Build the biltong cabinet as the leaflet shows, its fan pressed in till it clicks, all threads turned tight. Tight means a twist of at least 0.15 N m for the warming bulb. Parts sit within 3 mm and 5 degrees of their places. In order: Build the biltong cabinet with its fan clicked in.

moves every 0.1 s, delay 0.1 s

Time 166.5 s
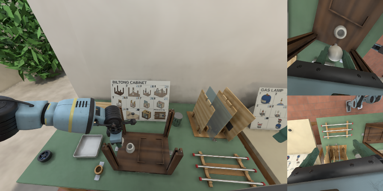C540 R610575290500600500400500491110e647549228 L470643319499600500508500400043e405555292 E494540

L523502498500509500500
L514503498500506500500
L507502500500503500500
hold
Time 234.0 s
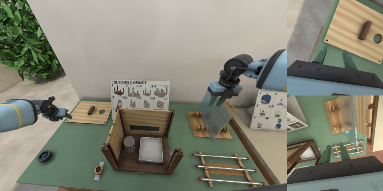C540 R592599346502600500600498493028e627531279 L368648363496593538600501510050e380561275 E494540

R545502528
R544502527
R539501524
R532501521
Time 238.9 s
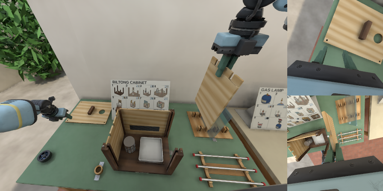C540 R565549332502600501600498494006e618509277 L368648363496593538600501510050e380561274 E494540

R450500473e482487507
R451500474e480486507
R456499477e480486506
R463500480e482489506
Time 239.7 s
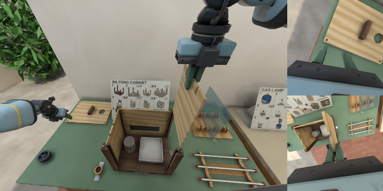C540 R534549314501600501600499494006e604499282 L368648363496593537600501510050e380561274 E494540

hold
hold
R500501501
R500503500
R500504500
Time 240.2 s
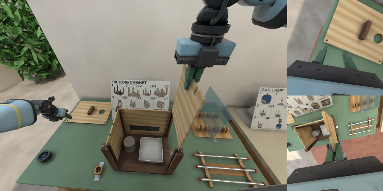C540 R533549314501600501600499494006e603499282 L368648363496593538600501510050e380561274 E494540

R500505500
R500505500
R500505500
R500504500
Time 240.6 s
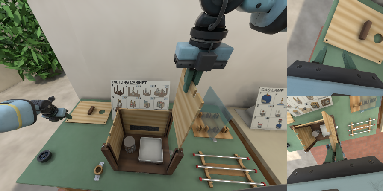C540 R533551314501600501600499494006e604499282 L368648363496593538600501510050e380561274 E494540

R500504500
R500503500
R500502500
hold
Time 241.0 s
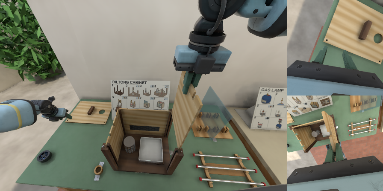C540 R533553314501600501600499494006e604500283 L368648363496593538600501510050e380561274 E494540

hold
hold
R500509500
R500520500
R501532500
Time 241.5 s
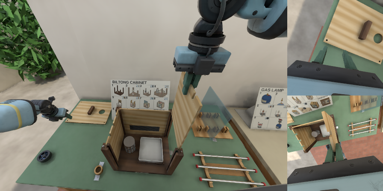C540 R533555314501600501600499494006e604501283 L368648363496593538600501510050e380561274 E494540

R501540500500500501500
R501545501e502514509
R500546501
R499546500500500500500
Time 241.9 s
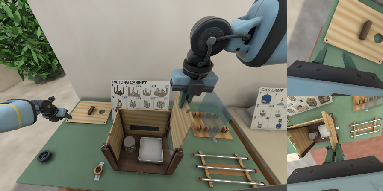C540 R534571314500600500600500494006e605507287 L368648363496593537600501510050e380561274 E494540

R500548500
R500547501
R500545501e494516512
R500541501
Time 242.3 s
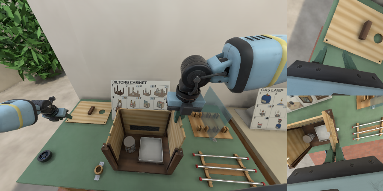C540 R534592314500600500600500494006e605515293 L368648363496593538600501510050e380561275 E494540

R501536501
R501527501
R500519502
R500513502
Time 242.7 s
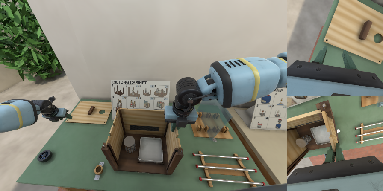C540 R534608314500600500600500494006e603522297 L368648363496593538600501510050e380561275 E494540

R500509502500500499500
R500505502
hold
R501502501
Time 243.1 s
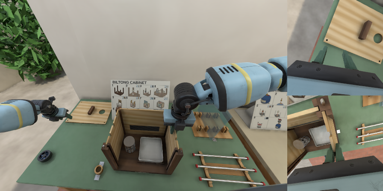C540 R533612314501600501600499494006e601523298 L368648363496593538600501510050e380561275 E494540

hold
R500500501
hold
hold
hold
R500500500
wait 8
R500500500500500500516
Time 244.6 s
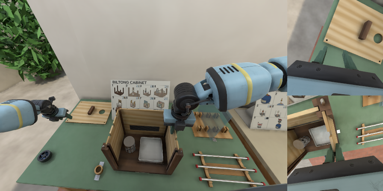C540 R533612314501600501600499494006e601523298 L368648363496593538600501510050e380561275 E494540

R501501501
hold
R501501501
hold
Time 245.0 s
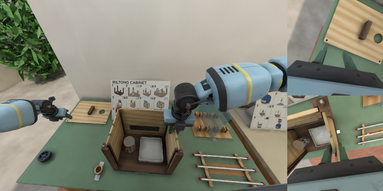C540 R534612314501600501600499494022e602524298 L368648363496593538600501510050e380561275 E494540

hold
hold
R500490500
R500480500
R499472499
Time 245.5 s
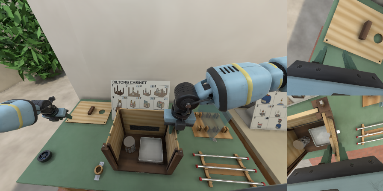C540 R534610314501600500600499494022e602523297 L368648363496593537600501510050e380561274 E494540

R501468500499500500506
R511469507
R524475515
R536487523500500501500e525503483
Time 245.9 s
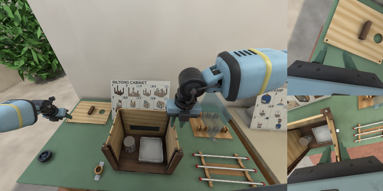C540 R536597316501600500600499494028e606518293 L368648363496593538600501510050e380561275 E494540

R544498528e526507483
R546504530
R546504531
R547506530
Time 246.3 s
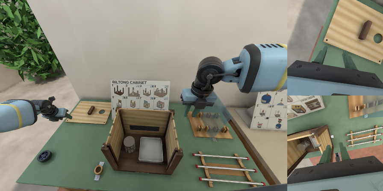C540 R553594327499600500600501494028e616521286 L368648363496593538600501510050e380561275 E494540

R547505530
R546504531500500500500e508508495
R546504530e505506497
R546504530e503507499
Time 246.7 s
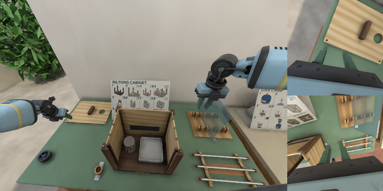C540 R573597341499600500600501494028e622526283 L368648363496593538600501510050e380561275 E494540

R546505530e500508503
R546504531
R544505529500500500500
R540504527
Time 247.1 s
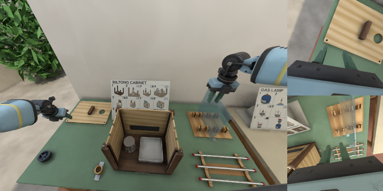C540 R593599354499600499600501494028e623530284 L368648363496593538600501510050e380561275 E494540

R534504522
R524504516
R514505510
R506504505
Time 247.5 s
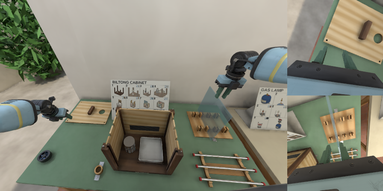C540 R608600364499600499600501494028e619534288 L368648363496593538600501510050e380561274 E494540

hold
hold
hold
R500508500
R500516500501500501500
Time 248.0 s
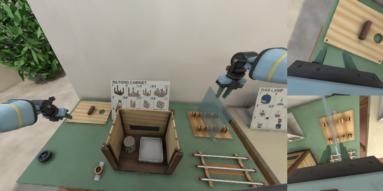C540 R610601365499600500600501494028e618534289 L368648363496593538600501510050e380561275 E494540

R500522500
R500523500
R499520500
R499515500
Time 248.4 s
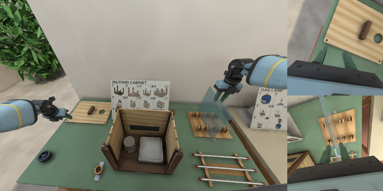C540 R610610365498600500600502494028e619538289 L368648363496593538600501510050e380561275 E494540

R500508500
hold
hold
R500500500500500500472
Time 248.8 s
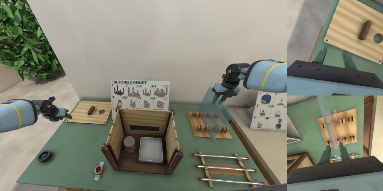C540 R609614365498600501600502494028e619540290 L368648363496593538600501510050e380561275 E494540

hold
hold
hold
hold
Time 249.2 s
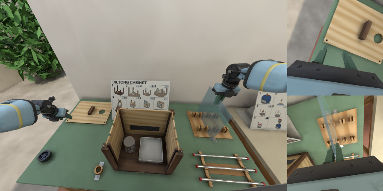C540 R609614365498600500600502494006e619540290 L368648363496593538600501510050e380561275 E494540

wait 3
R500491500
R500481500
R500471500e500483497
R499465499e500481496
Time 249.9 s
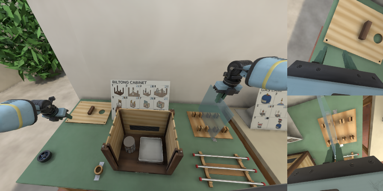C540 R609609365498600500600502494006e619539289 L368648363496593538600501510050e380561274 E494540

R495459497500495500500
R490457494500489500500
R481458488501487500500
R471460483501486500500
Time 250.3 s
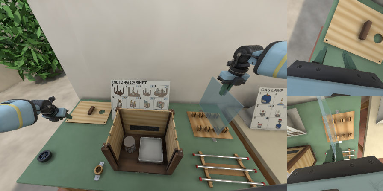C540 R607592363499600500600501504006e619531287 L368648363496593538600501510050e380561274 E494540

R466462479500485500500
R465463478500485500500
R465463479500485500500
R466463479500486500500
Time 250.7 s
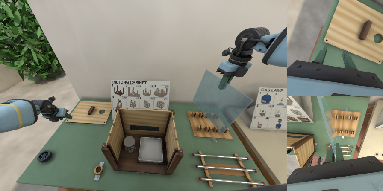C540 R592576354499600500596501526006e622524282 L368648363496593538600501510050e380561274 E494540

R466464478500486500500e496481494
R465464478500485501500
R465463478500485501500
R465464478500485500500
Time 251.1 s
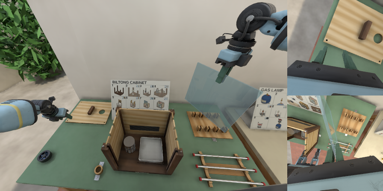C540 R578561344499600500588501547006e620516280 L368648363496593538600501510050e380561275 E494540

R464466477500485500500
R463469476500485500500
R460474475501485500500e486481500
R458479473501485500500
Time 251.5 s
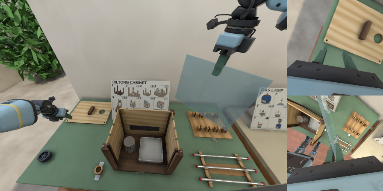C540 R562547334500600500575500566006e616510280 L368648363496593538600501510050e380561274 E494540

R457485472500485500500
R456491472500484500500
R455496472500485500500e480487506
R455499471500486500500e478487506
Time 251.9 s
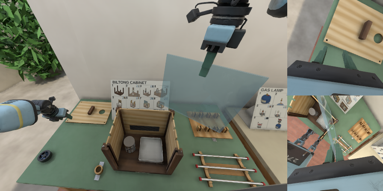C540 R543542322500600500558500581006e609503281 L368649363496593537600501510050e380562275 E494540

R454500471500486500500e476488507
R455501471500485500500e473488508
R455500471500485500500e470488508
R455501472500486500500e467489508
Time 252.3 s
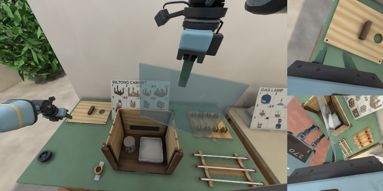C540 R524543309500600500539500592006e599498284 L368648363496593538600501510050e380562275 E494540

R455501472500486500500e464490507
R455500472500486500500e464491506
R461503476500487500500e466493505
R469507481500488500500
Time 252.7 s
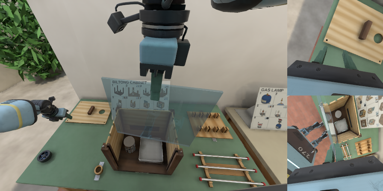C540 R504544296500600500518500598006e583493287 L368648363496593538600501510050e380561274 E494540

R482511489500491500500
R493511496500494500500
R499507499
hold
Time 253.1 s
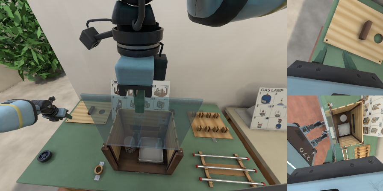C540 R498549292500600500506500600006e575493290 L368648363496593537600501510050e380561274 E494540

hold
hold
R501500501
R501502501
R501504501
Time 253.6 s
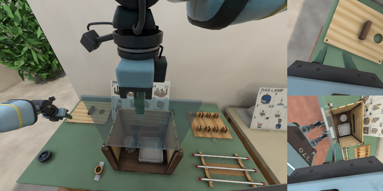C540 R498549292500600500506500600006e575494290 L368648363496593538600501510050e380561275 E494540

R501504500
R501504500
R500504500
R500504500
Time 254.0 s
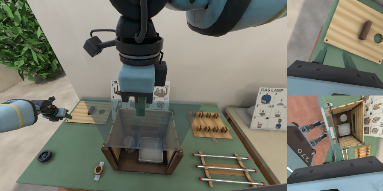C540 R498552293500600500506500600006e576494291 L368648363496593538600501510050e380561275 E494540

R500505500
R500503500
hold
R500499500
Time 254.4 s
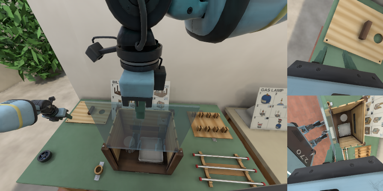C540 R498554293500600500506500600006e575495291 L368648363496593538600501510050e380561275 E494540

hold
R500499500501500500500
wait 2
R500508500
R500519500
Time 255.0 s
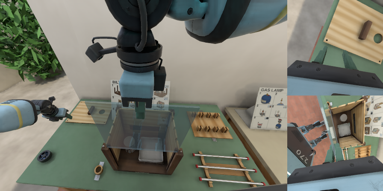C540 R498554293500600500507500600006e575495291 L368648363496593538600501510050e380561275 E494540

R500531500e497508507
R499539501e494511509
R499544501e493514511
R500547501501500500500e493516512
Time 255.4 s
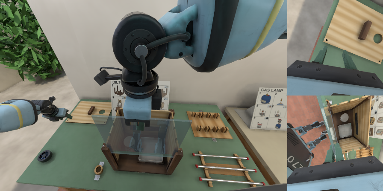C540 R498569293500600500506500600006e574499295 L368648363496593538600501510050e380561275 E494540

R500545501e490516511
R500546501501500500500e490516511
R500546501e487518511
R499544501e487518511
